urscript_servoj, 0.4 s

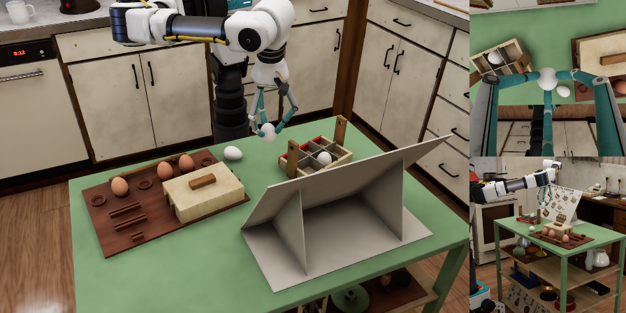R joints 114 39 -99 73 -73 99 -16, 614 -185 182, -10 5 -99, -64 -77 2, 31, tips 0 -22 199, 19 11 199, -19 11 199. Torso joints 254. Base. Camera 1342 -627 737, -72 34 -60, 45 89 -3
servoj([1.9874, 0.6809, -1.7222, 1.2758, -1.2683, 1.7222, -0.2808])
rq_move(209)
set_thumb([0.000, -0.022, 0.199])
set_index([0.019, 0.011, 0.199])
set_middle([-0.019, 0.011, 0.199])
set_torso([0.254])
set_base([0.000, 0.000, 0.0000])

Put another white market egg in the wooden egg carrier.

servoj([1.9720, 0.4356, -1.7557, 1.0914, -1.2236, 1.6799, 0.0226])
rq_move(230)
set_thumb([0.000, -0.012, 0.197])
set_index([0.007, 0.004, 0.195])
set_middle([-0.008, 0.003, 0.195])
set_torso([0.252])
